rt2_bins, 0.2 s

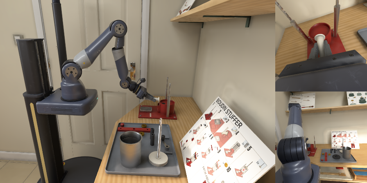R 559 113 98, 86 -1 -50, 0 -100 2, 20. Base. Camera 507 -1006 546, -5 94 -33, 100 6 2

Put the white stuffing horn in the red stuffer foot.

0 129 128 123 128 128 128 231 128 128 128
